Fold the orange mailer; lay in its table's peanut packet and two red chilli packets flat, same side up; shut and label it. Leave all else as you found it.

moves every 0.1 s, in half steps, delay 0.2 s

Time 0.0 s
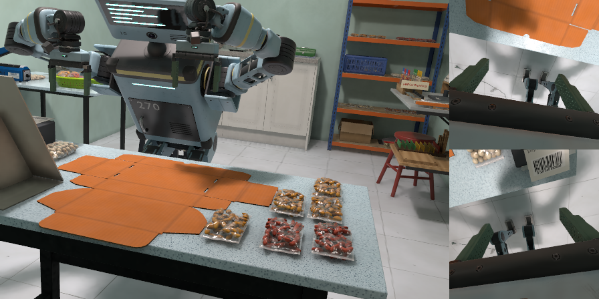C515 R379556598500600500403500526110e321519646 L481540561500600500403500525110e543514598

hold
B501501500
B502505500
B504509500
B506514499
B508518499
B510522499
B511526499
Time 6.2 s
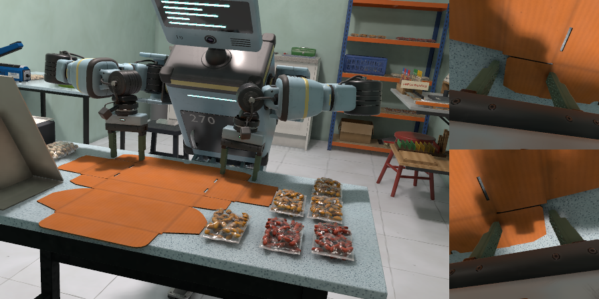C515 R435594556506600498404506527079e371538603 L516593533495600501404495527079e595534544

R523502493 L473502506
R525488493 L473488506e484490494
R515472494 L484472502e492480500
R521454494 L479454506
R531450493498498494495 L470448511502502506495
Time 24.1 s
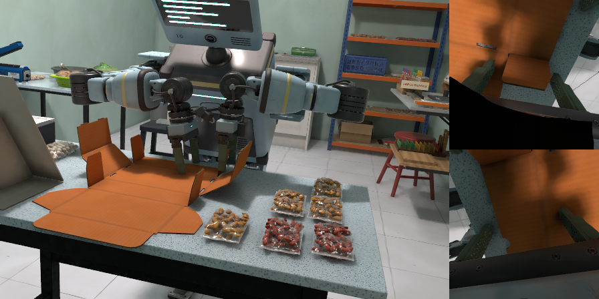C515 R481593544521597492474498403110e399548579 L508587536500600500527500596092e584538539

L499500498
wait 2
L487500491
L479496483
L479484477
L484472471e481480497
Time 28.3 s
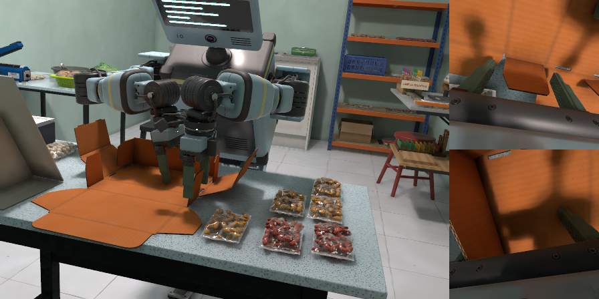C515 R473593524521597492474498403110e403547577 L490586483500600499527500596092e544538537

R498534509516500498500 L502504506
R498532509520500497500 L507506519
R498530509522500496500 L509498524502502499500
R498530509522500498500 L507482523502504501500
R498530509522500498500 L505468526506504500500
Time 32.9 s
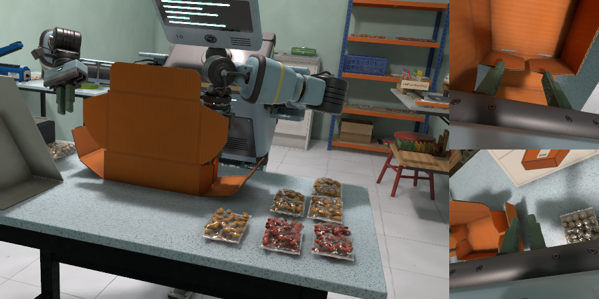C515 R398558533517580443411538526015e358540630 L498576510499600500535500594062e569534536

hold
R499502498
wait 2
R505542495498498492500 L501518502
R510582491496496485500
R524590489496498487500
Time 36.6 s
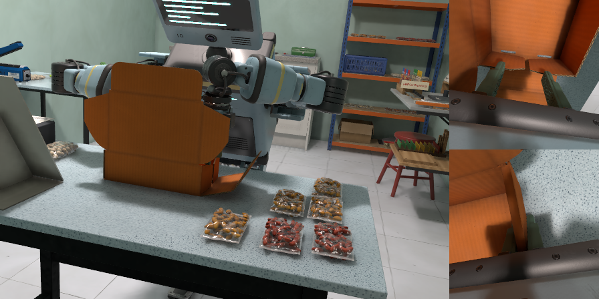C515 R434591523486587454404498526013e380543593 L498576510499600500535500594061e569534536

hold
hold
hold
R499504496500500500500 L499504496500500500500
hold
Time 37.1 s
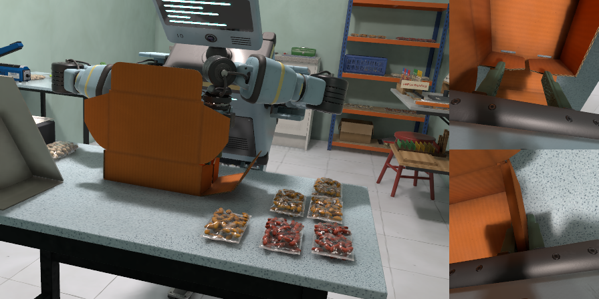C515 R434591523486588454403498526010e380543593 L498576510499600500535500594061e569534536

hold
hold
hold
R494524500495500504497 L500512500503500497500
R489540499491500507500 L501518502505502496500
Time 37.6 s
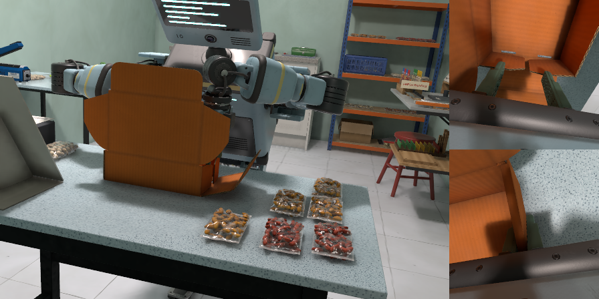C515 R435591523487588455403498526010e380543593 L498576509499600500535500594062e569534536

R490544501 L501518502505502496500
hold
R490544501497500505500
hold
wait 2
R490536501 L499492502502478501497
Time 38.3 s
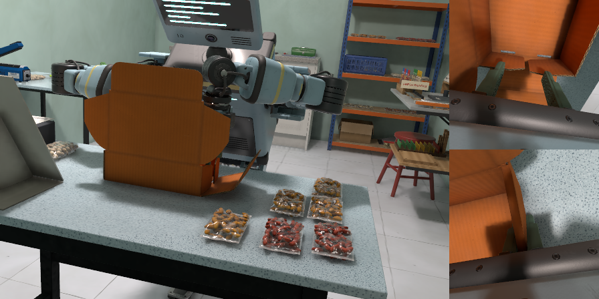C515 R434591522486587452403498526009e380544593 L498576510500600501536500593062e568534536

R490528503 L501466504500454508491
R490526503 L509454495497440518500
L518458489496436522493e553484512
L521468486497432526500e560490514
L521474486497432526493e558498515
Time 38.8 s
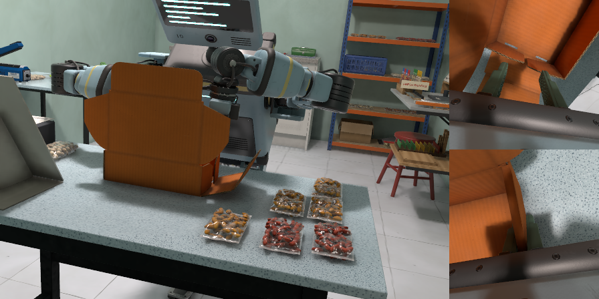C515 R434591522486587453403498526009e380544593 L499569510491600497502503600046e573532537

L522480483497432526500e559504517
L522478483497432526493e553498518
L524476483497432526500
L524476483497432526493
L530478481497432526500
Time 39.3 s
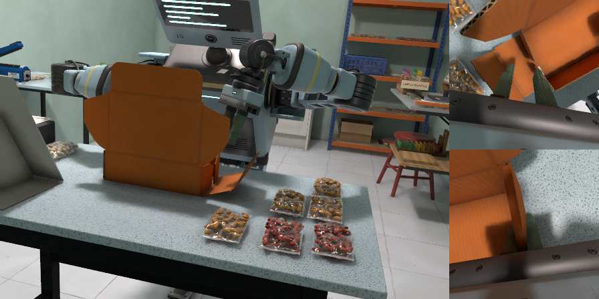C515 R434591522486587453403498526009e379544593 L506562506473595482441499581032e588531541

L535476478497434526495
L542480478497438526500
L546490479499448525497e547506526
L559502479502468522500e558512536
L571510478505490519500
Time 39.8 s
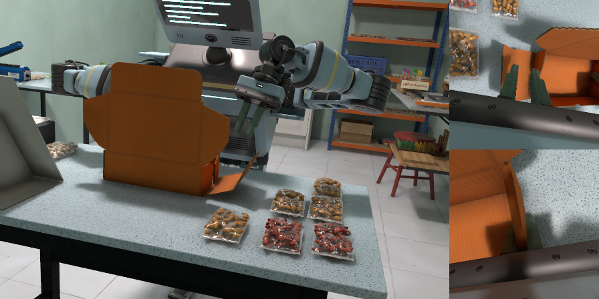C515 R434591522486587453403498526009e379544593 L517555500468585459407479530017e603532549

L583516477505500519500
L582518475505500519500
L551510483503500512500
R490524501497500505500 L517504493501500504497
L499502498500500500497
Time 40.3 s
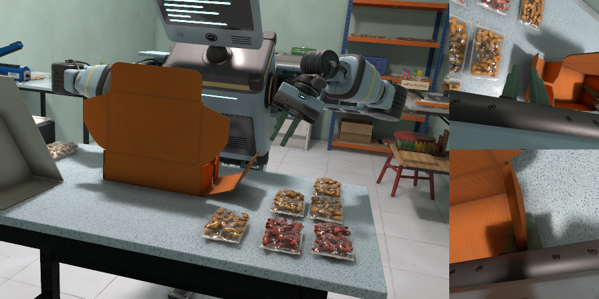C515 R434591523485587453403498526009e379544593 L537558495456581461410463524017e619538560

hold
hold
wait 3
L495502497
hold
L498504499
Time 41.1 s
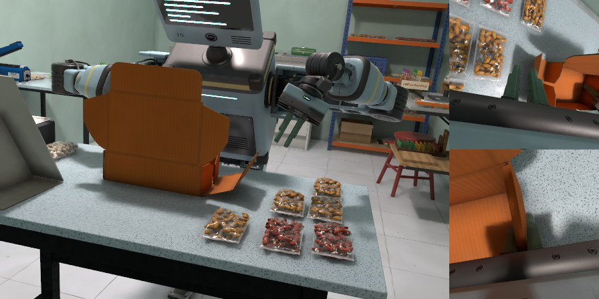C515 R434591523485587453403498526009e380544593 L537558495456581460410463524014e619538560

hold
hold
L491542498502500506500
L481580497503502512500
L471592500505502511500
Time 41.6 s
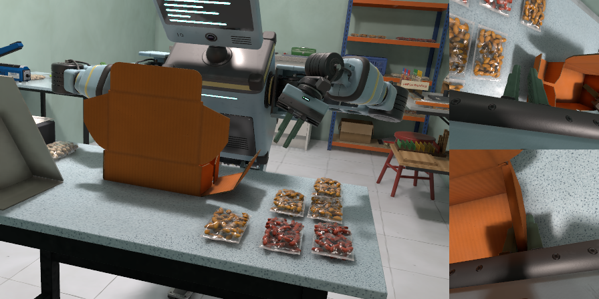C515 R434591523485587453403498526009e380543593 L536561495455580461411461524014e619540561

L462580505503500510500e499520498
L447560513502500506500
L436536518501500502503
L438504515501500502500
L444476514501500504507
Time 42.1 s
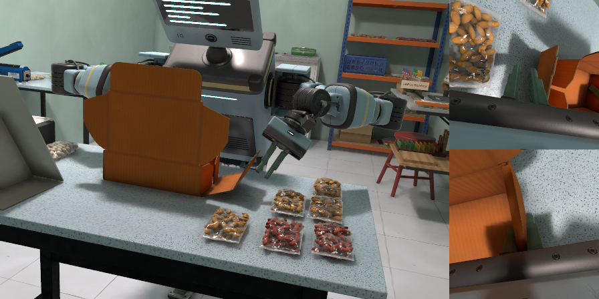C515 R434591523485587453403498526009e380544593 L524580497449577463414454523017e617546558

L446464513502500506500
L442468516502500508510
L438478517502500508500e468490476
L434488517504502505515e463490473
L434502517
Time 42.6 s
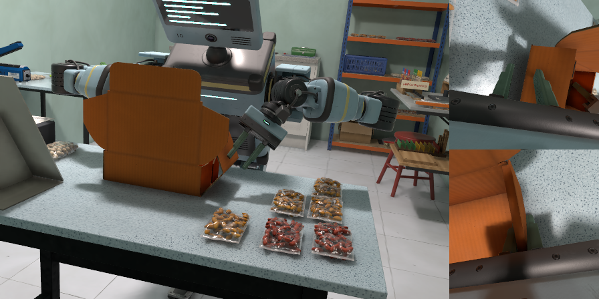C515 R434591523485587453403498526009e380544593 L509572501444575463417449522033e609544551

L438514515499500498503
L446522515495500483500
L458528512491502467495
L469534507486502450500e411464463
L484540502482500436487
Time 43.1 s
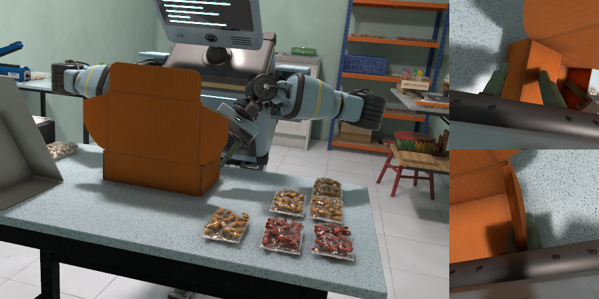C515 R434591523485587453404498526009e380544593 L494575506452579462412459525046e594542543

L498538499484500444500
L502540499492502463490
R494524500 L511544495496500478484
L513542496499500490485
L513544496503502495500
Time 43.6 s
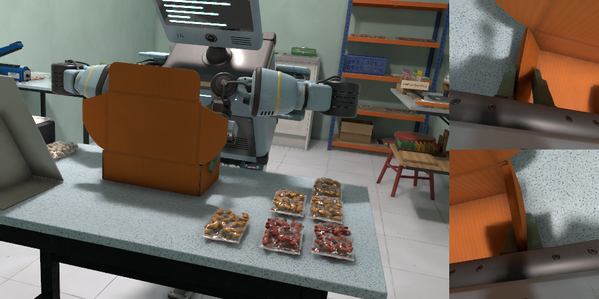C515 R434591523485587453404498526009e379544593 L494583506487586451404501527021e577536537

L510542497503502495495
L507534496
L505534496
L505538496e498508499
L505540496
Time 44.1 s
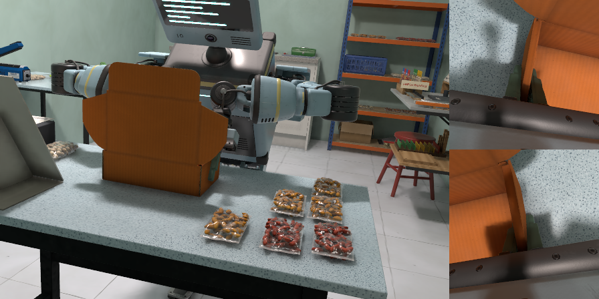C515 R434591523485587453404498526009e379544593 L495588505488586451404502528010e578539537

L505548496
L505554496
L503552497
hold
hold
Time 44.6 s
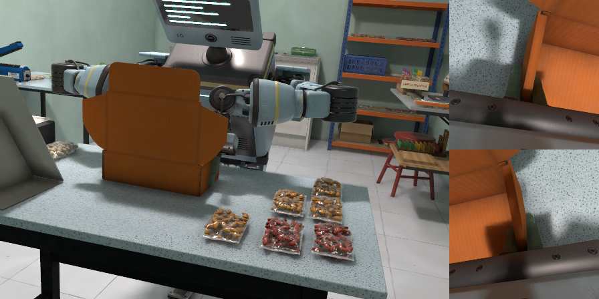C515 R434591523485587453404498527009e379544593 L495591506489587453404502526010e578539537

hold
R499508498497500505504 L504524493
R505492495497500505523e507486494 L502502493493502498517
R505480496 L502488491
R507464502497502503500 L501474496492500502512
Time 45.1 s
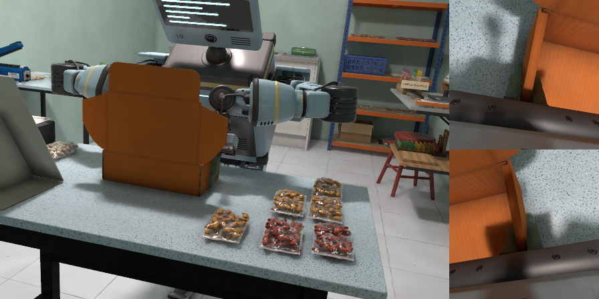C515 R434591523485587453404498526009e380543593 L496591506490589455404503527020e578539537

R505440517502502499500 L504450507499500502500
R505416532509500495508 L508426521506500500500e510456507
R500412544512500492500 L516414533511500501500
R491424557514500492513 L526414540515500500514
R471450573517500493500e468468542 L552436546518500497500
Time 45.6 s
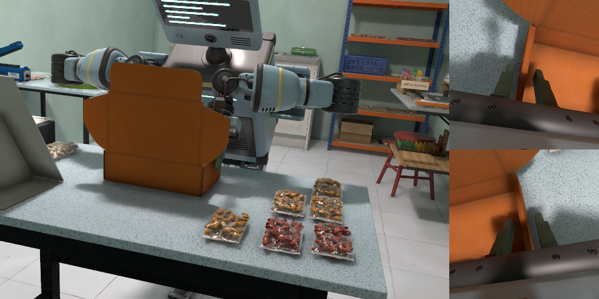C515 R436573529487589457404499527036e379535594 L497575510489589457404502527032e580531539

R454472588519500495512 L579460551522498496514
R446482596522500496500 L595476556523498493500
R444484597524500495513 L600480559523500493513
R442484597523500493500 L602480559523500493500e579494544
R443484599523502493512 L602480559523500493513
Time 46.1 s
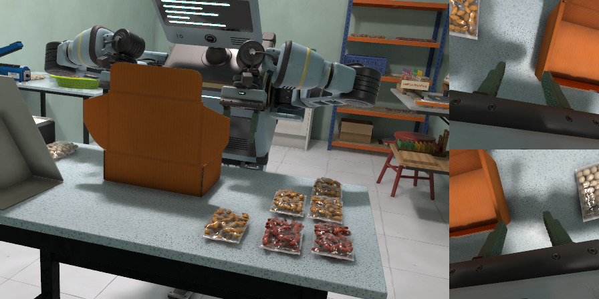C515 R426564549492595471404499527068e370530606 L515564522492596472404500527067e592527544

R445484599521502494500 L602482559525500493500
R449486591521500494500 L596484554523500493500
R468490557 L559490533515500496500
R488498522506500500500 L520496513
R497502503504500501500
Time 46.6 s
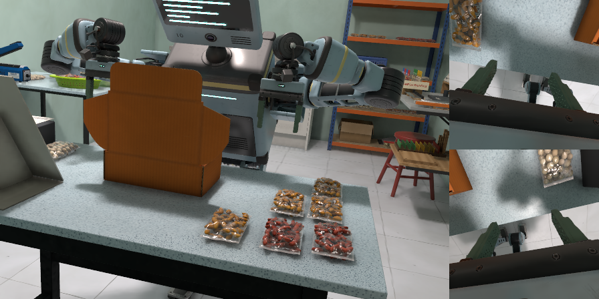C515 R412559575497599489404500527086e359531628 L542559538497600491404500527086e614528558

R499502498
hold
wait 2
L502502499
L504500501
R499500502 L502500501
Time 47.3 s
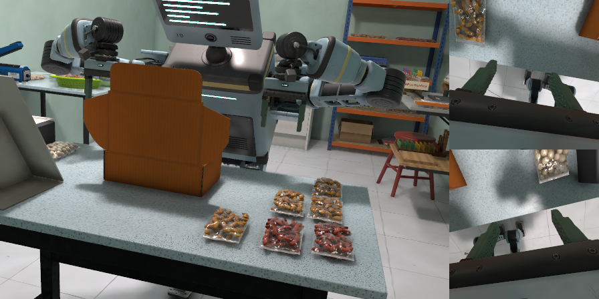C515 R411559575497600491404499527086e359531628 L542559538498600492404500527086e614528558

L500500500
R500500500
hold
B501502495
B504509483
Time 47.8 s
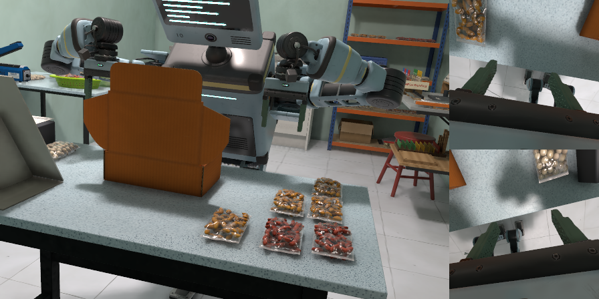C515 R411559575497600491404499527086e359531628 L542559538498600492404500527086e615528558

B507517468
B509521460
B509519463
B506512478
hold
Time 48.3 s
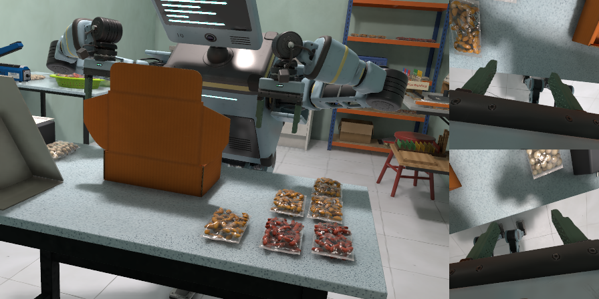C515 R409559580496600491407499536086e363531639 L536559530497600493407500536086e609528541

hold
hold
hold
hold
hold
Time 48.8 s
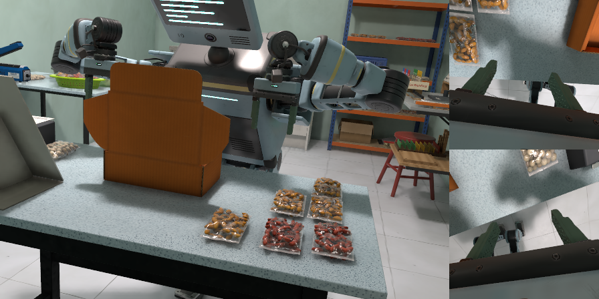C515 R409559581496600491408499538086e363531640 L534559528497600493408500538086e609528539

R474516474494492502500 L499516451489492505500
R445532447486486504500 L497532399477484507500
R434540436484484504500 L498534382475480508500
R434538436484484504500 L499526383477482507500e497514499
R435536438484482504500 L502522380484490504500e487510490
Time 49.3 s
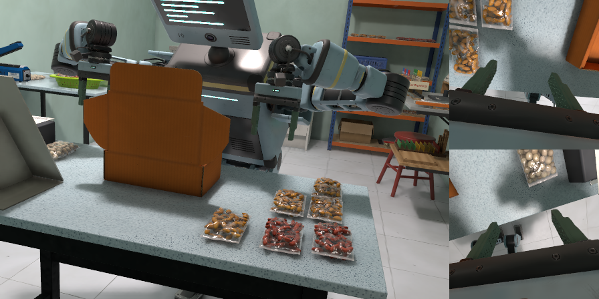C515 R401564573495599485405500532086e363536642 L534563514494598483405500531086e609532539

R439534441484484504500 L503520373492496501500e473508481
R460522462488490503500 L503518371e461504475
R486508486 L504512375498498501500
L507510376
L506510378
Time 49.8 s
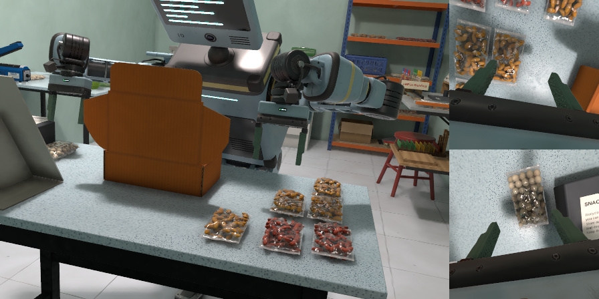C515 R388572560495596473402500520086e362540643 L535568481493596474403500524086e601534533

R500500500 L504512386
L504510394497498499500
L503506425
L501502467
hold
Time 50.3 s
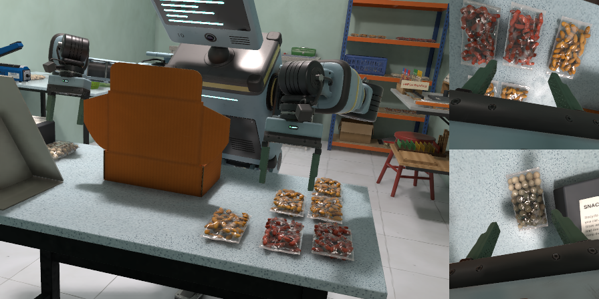C515 R388572560494596473402500520086e362540644 L536571452494596474403500523086e583535526

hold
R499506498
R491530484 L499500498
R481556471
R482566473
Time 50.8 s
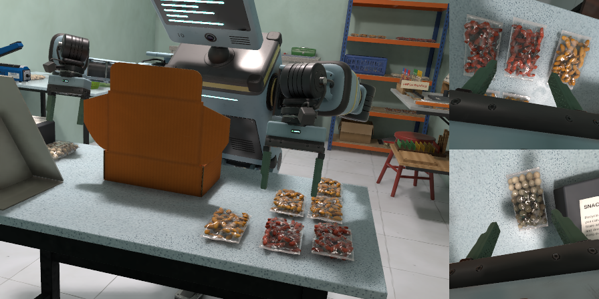C515 R388573560494596473402500520086e362541643 L536571450494596473403500523086e583535526

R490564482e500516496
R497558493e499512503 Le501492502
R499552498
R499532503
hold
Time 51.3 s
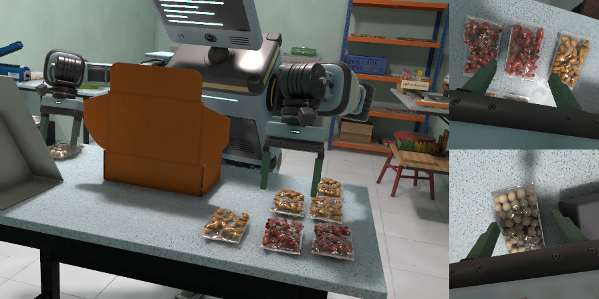C515 R385589555495596473402500520086e362546642 L536571449494596473403500523086e583534526

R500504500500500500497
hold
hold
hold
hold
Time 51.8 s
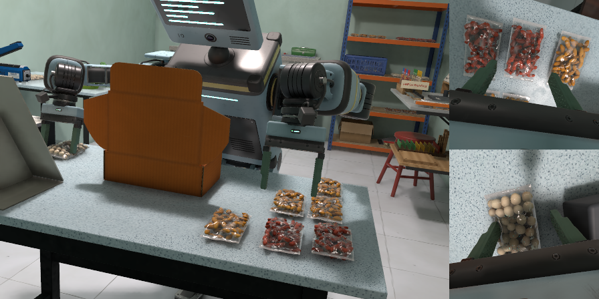C515 R385592555495596472402501520083e362546642 L536571449494596473403500523086e583534526

hold
R502454504
R507408512
R525400535501500502500
R538422554
R528456540
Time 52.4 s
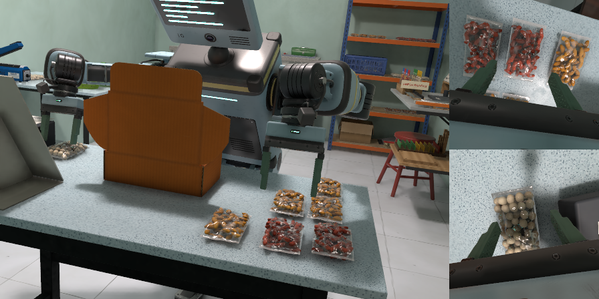C515 R386579557495596472402500520083e362542643 L536571449494596473403500523086e583534526

hold
R501500502
hold
hold
hold
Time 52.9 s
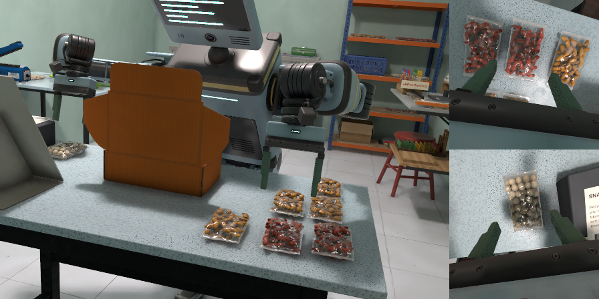C515 R391572564494596473402500520083e362540645 L536571449494596473403500523086e583534526

hold
L500498500
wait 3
R498530484e500500496
R494560470e501514487
R496568474e501524487
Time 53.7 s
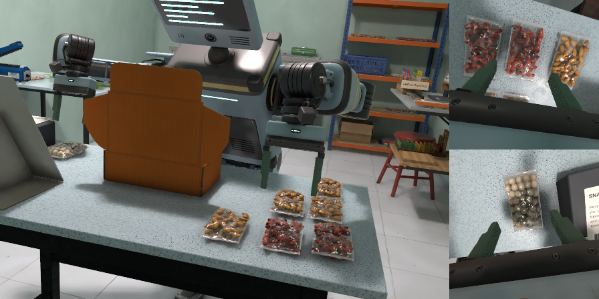C515 R391572563494596473402500520083e362540645 L536571449494596473403500523086e583533526

R498564484e500522496
R500556494
R499552498
R500534500
hold
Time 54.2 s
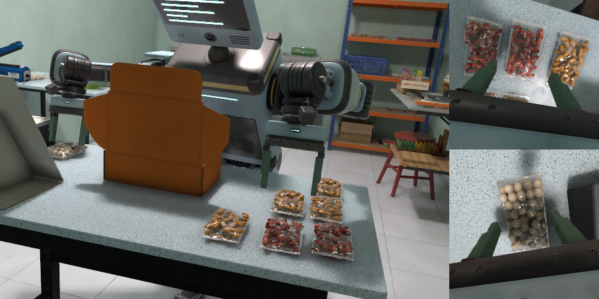C515 R390588558494596473402500520083e362545643 L536571449494596473403500523086e583533526

hold
hold
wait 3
R500498500
hold
hold
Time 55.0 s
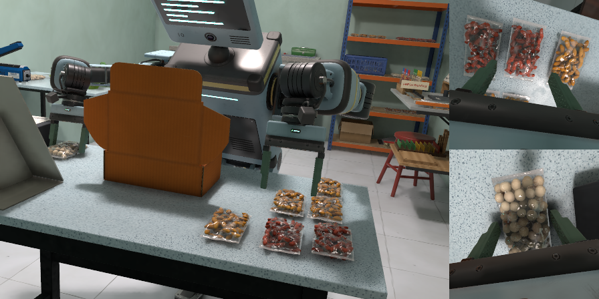C515 R390592558494596473402500520083e362546643 L536571449494596473403500523086e583533526

hold
R500500500500500500460
hold
hold
hold
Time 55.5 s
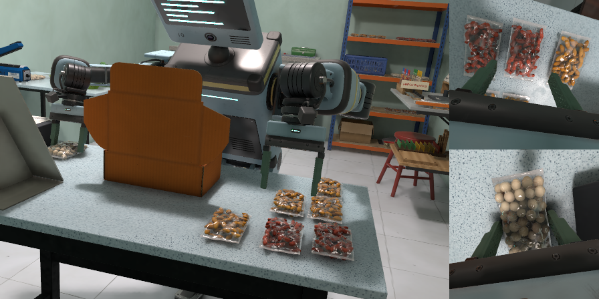C515 R390592558494596473402500520060e362546643 L536571449494596473403500523086e583533526

hold
hold
R500478500
R500440500
R500410500
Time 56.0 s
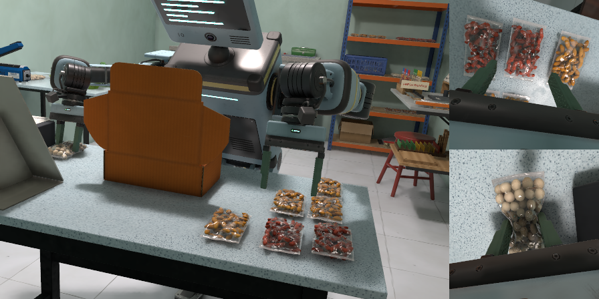C515 R390590558494596473402500520043e362546643 L536571449494596473403500523086e583533526

R502404499
R512414493e505462476
R532434484
R556456472500502500500
R579480461
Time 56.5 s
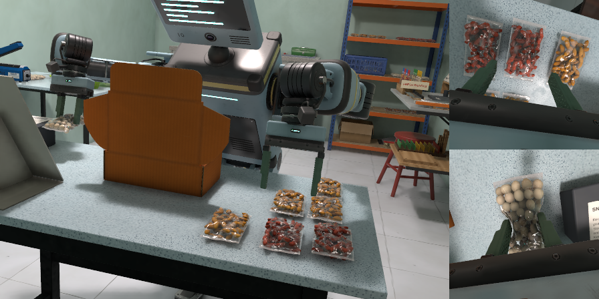C515 R393568557494596473402500520043e363537638 L536571449494596473403500523086e583533526

R593494453500504500500
R598500450500504500500e537484411
R600502450500504500500e545484410
R602502449e555484408
R600500450500502500500
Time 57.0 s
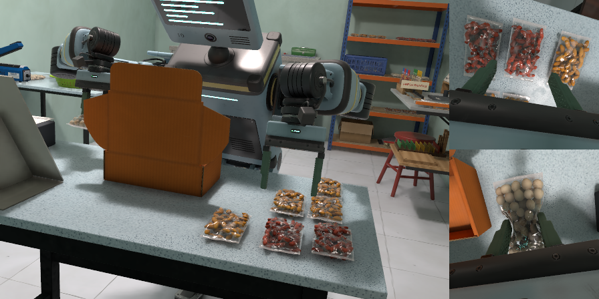C515 R418565544493596473403500523043e372533614 L536571449494596473403500523086e583534526

R601500451500504500500
R602500449
R600500450499502498500e575488430
R577500461499502498500e563488448
R538500482
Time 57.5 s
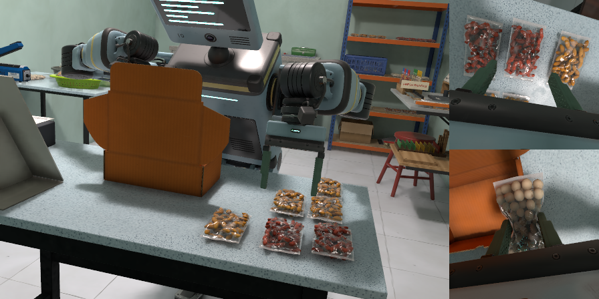C515 R445566530493596474403500526043e391530592 L536571449494596473403500523086e583533526

hold
hold
R498500501498500501500
R500500500
hold
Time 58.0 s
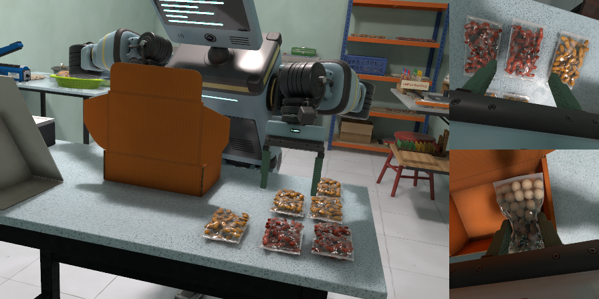C515 R450566528493596473404500526043e395530589 L536571449494596473403500523086e583534526

R499502498
R496518486
R493542473
R494560476
R495568489
R499566498500498500500
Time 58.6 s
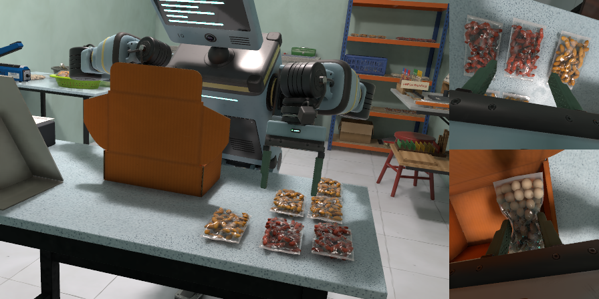C515 R449572524492596473404500527043e395534588 L536571449494596473403500523086e583534526

R500562500e494528502
R500556500e496522502
R500544500500500500516
R500526500
hold
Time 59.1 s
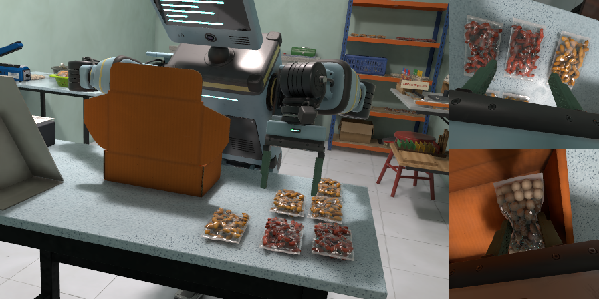C515 R449589524492596474403499526043e394542588 L536571449494596473403500523086e583534526

hold
hold
hold
hold
R501462502 L497530482
R499424503 L492558464
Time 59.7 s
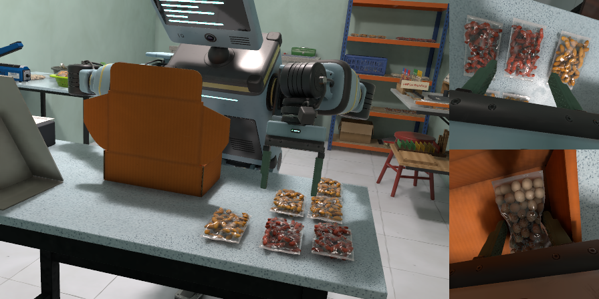C515 R449591523493596474403500526059e394543588 L536571449494596473403500523086e583534526

R498410505 L491570469
R495416513500500500504e499452507 L494564481
R478436535502502499500e481462521 L499558492
R459458558506504498508e458478539 L499552498
R444476573507506497500 L500532500
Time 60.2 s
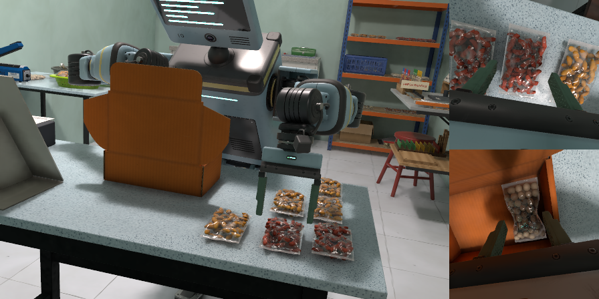C515 R448571526493596473403500526063e393532590 L535586443494596473403500523086e577541524

R439480582509506496505
R435484588510506498500 L500498500
R436484590510508498504
R435486588510508498500e446498579
R435484588510506498505e450498584
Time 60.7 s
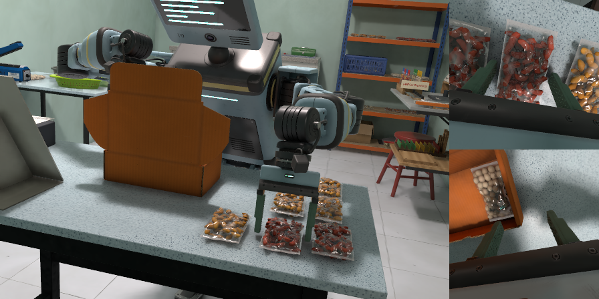C515 R434565545494598480405500530072e380531603 L535591443494596473403500523086e577543524

R435484588510506498500e454500588
R437484587509506496505
R437486589509506496500
R441486583510506498500
R462492550
